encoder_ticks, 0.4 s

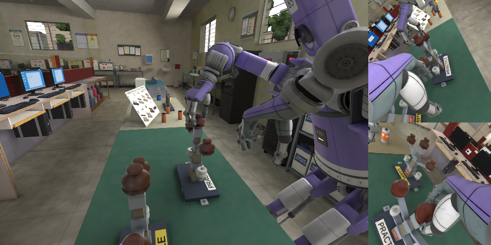R joints 146 33 -108 110 88 -48 37, 504 8 263, -1 1 -100, 71 70 0, 42, tips 14 17 124, 24 75 125, 6 75 125, -10 42 58. L joints 102 87 -55 128 112 -69 -19, 383 243 272, 0 0 -100, -50 86 0, 60, tips 15 -9 125, 24 -84 125, 7 -84 125, -10 -40 66. Torso joints 384. Base. Camera 557 574 456, -1 -94 -34, -100 0 2
3709,2424,816,3302,3050,1503,2473,42,14,17,124,24,75,125,6,75,125,-10,42,58,3213,3040,1421,3499,3323,1260,1831,60,15,-9,125,24,-84,125,7,-84,125,-10,-40,66,384,0,0,2048

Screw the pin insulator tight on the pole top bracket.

3731,2298,825,3328,2890,1201,3135,28,18,36,121,23,65,124,6,66,123,-10,43,55,3212,3040,1420,3498,3322,1261,1830,60,16,-9,125,24,-84,125,7,-84,125,-10,-40,66,385,0,0,2048
